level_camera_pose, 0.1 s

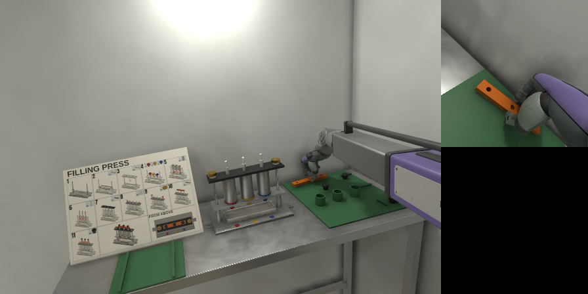R 315 480 944, 0 100 0, -31 0 95, 3, tips 15 33 122, 16 66 123, 6 34 83, -8 30 75, -17 31 66. Base. Camera 1366, -4 29 96, 99 14 0
R579620486500600500469500595003t500500500i500500500m500500500r500500500l500500500 B500500500

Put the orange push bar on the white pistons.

R578611485500600500469500595000t502516494i502484496m500498496r500499497l502500496
